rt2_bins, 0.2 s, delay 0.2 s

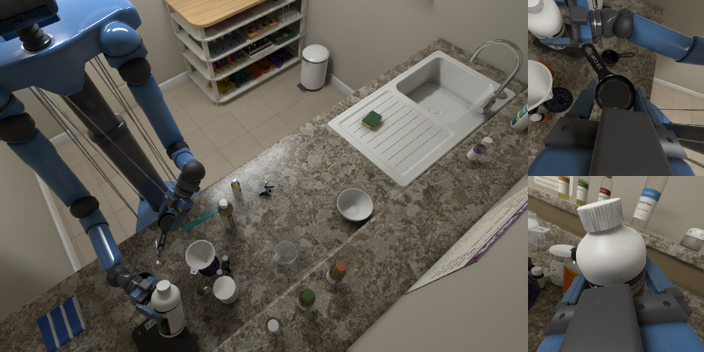R 777 -129 167, 89 45 2, 39 -79 48, 89. L 535 13 219, 13 -75 -64, -99 -17 1, 67. Base. Camera 1105 78 1215, -43 28 -86, 60 80 -4

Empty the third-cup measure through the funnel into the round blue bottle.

0 128 128 128 128 128 128 30 144 141 139 128 128 133 77 128 128 128
